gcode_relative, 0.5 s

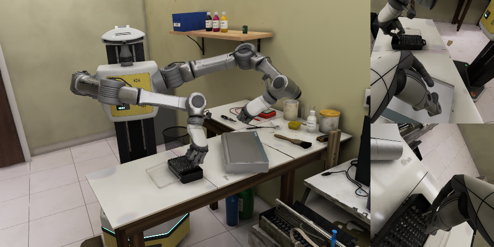R 623 208 69, -16 -42 -89, 92 26 -29, 0, tips 18 42 122, 19 60 123, 7 48 70, -11 46 62. L 436 499 151, -67 -8 -74, -33 92 20, 5, tips 17 -35 122, 18 -67 124, 7 -46 80, -11 -43 71. Base. Camera 1689 17 649, -92 15 -36, 19 98 -6

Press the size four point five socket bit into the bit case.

T1 M100 (thumb) -1.7 0.1 -0.7
T2 G91 G1 X-23.6 Y-9.2 Z-0.2 A0.2 B-0.5 C-13.0 S4.8
